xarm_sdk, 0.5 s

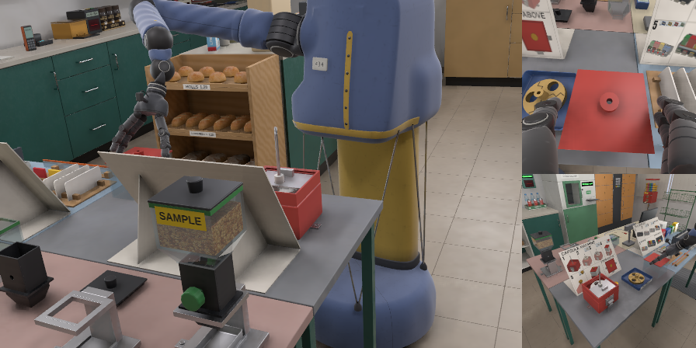R 698 -357 132, 60 12 -79, 20 -98 0, 152, tips 0 -92 177, 15 91 178, -15 91 178. Base. Camera 1725 965 654, -71 -60 -36, -61 79 -9
arm.set_servo_cartesian([698.1, -357.0, 131.5, 180.0, -38.1, 11.6])
arm.set_gripper_position(850)
arm.move_thumb(0.0, -92.1, 176.6)
arm.move_index(15.2, 90.8, 177.7)
arm.move_middle(-15.2, 90.7, 177.8)
base.move(0.0, 0.0, 0.0)

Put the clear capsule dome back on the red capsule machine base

arm.set_servo_cartesian([714.0, -354.7, 111.4, 180.0, -38.3, 11.6])
arm.set_gripper_position(847)
arm.move_thumb(0.0, -90.1, 176.6)
arm.move_index(15.2, 88.3, 177.8)
arm.move_middle(-15.2, 88.2, 177.9)
base.move(-0.1, 0.0, 0.0)
